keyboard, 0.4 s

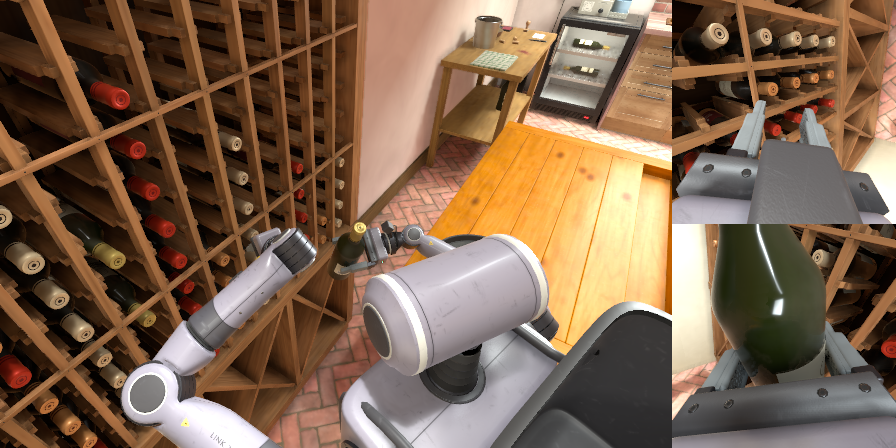R 15 781 755, -96 11 -24, -26 -42 87, 79. L -163 610 578, -45 69 56, 37 72 -59, 44. Camera 1781, 0 66 75, 100 0 0

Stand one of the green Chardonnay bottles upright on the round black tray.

R> d85 r8 w45 k6 e11 x18 L> a63 r64 s43 i12 q6 j10
